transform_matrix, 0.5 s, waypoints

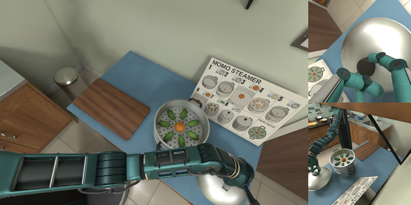R 720 -296 148, 32 -27 -91, -69 59 -42, 40, tips 0 30 107, 24 14 154, -24 14 155. Base. Camera 437 -174 739, 23 44 -87, 90 -44 1
matrix: -0.646 -0.693 0.322 0.720 -0.764 0.585 -0.273 -0.296 0.001 -0.422 -0.907 0.148; gripper: 0.040; thumb: 0.000 0.030 0.107; index: 0.024 0.014 0.154; middle: -0.024 0.014 0.155
base: 0.000 0.000 0.000

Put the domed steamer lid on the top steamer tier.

matrix: -0.646 -0.692 0.322 0.717 -0.763 0.586 -0.272 -0.284 0.000 -0.421 -0.907 0.299; gripper: 0.026; thumb: 0.000 0.030 0.106; index: 0.005 0.003 0.146; middle: -0.005 0.003 0.147
base: 0.000 0.000 0.001
